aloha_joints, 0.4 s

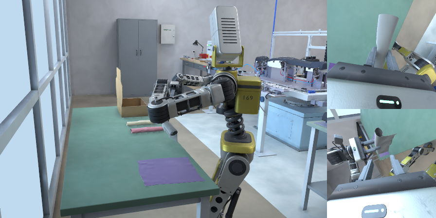R joints 42 70 -43 127 -60 56 -141, 337 -115 214, 0 86 -52, 0 -52 -86, 48. L joints 72 35 -73 122 82 -86 32, 348 38 146, 1 -29 -96, -79 -59 17, 28. Torso joints 454. Base. Camera 27 1472 580, 21 -95 -25, -97 -23 2
[1.261, 0.605, -1.281, 2.122, 1.426, -1.501, 0.560, 0.25, 0.725, 1.218, -0.751, 2.213, -1.040, 0.977, -2.461, 0.44, 0.454, 0.000, 0.000, 0.000]

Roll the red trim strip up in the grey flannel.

[1.173, 0.715, -1.195, 2.183, 1.417, -1.338, 0.604, 0.19, 0.704, 1.193, -0.751, 2.218, -1.035, 0.936, -2.472, 0.44, 0.454, 0.000, 0.000, 0.000]
